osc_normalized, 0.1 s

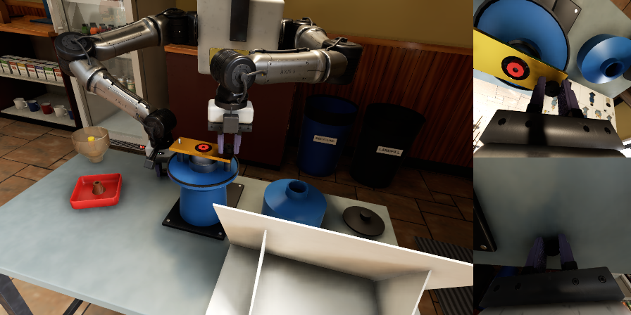R 437 -204 16, -1 0 -100, 9 -100 0, 24. L 605 5 229, 0 0 -100, -8 100 0, 24. Camera 1156 25 552, -84 0 -54, -4 100 6

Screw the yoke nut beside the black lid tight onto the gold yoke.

[0.000, 0.000, 0.000, 0.000, 0.000, 0.000, 0.71, 0.000, 0.000, 0.000, 0.000, 0.000, -0.320, 0.69]
